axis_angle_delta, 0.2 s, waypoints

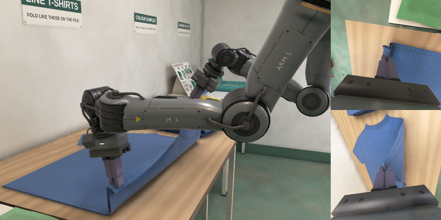R 461 -220 214, 54 1 -84, -84 -2 -54, 6. L 485 265 81, -21 0 -98, 98 0 -21, 4. Base. Camera 74 856 423, 41 -89 -21, -91 -42 0

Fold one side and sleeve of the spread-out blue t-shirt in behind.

right position: 2.8 0.1 0.5; rotation: -0.06 1.00 0.00 5.4; gripper: 0.0
left position: 1.0 -0.1 0.1; rotation: 0.03 1.00 0.00 2.2; gripper: 0.3
base: 0.0 0.0 0.0
